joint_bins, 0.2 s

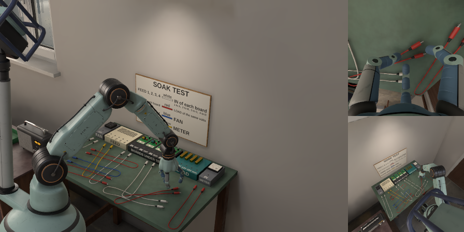R joints 26 35 101 6 34 65, 445 -237 51, 4 -3 -100, -10 -99 2, 47, tips 0 -21 147, 47 27 147, -16 9 147. Torso joints 262. Base. Camera -730 -1057 1131, 74 51 -45, 58 -82 3

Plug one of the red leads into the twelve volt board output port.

126 123 148 126 90 127 84 128 128 128 128 128 128 128 128 128 128 128 128 128
